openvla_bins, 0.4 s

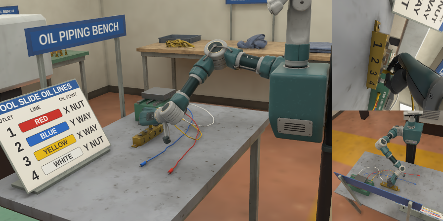R -67 57 1677, 8 17 98, -100 -2 8, 0, tips 15 37 105, 18 57 108, 7 45 63, -10 43 56, -22 42 51. Base. Camera 619, -5 -95 -31

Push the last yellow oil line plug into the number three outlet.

126 124 125 128 128 128 8 125 114 135 125 142 136 128 128 128 128 128 128 128 128 128 128 128 128
